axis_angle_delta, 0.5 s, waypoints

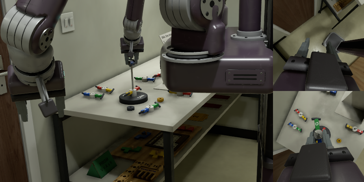R 412 -610 986, 22 -55 -81, -93 -36 -1, 30. L 347 330 1097, 27 -54 -80, -89 -45 0, 60. Base. Camera -21 986 1350, 24 -93 -29, -97 -24 -6

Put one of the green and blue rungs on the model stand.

right position: 0.0 0.0 -8.2; rotation: -0.13 0.99 -0.03 0.2; gripper: 0.0
left position: 0.0 0.0 0.0
base: 0.0 0.0 0.0
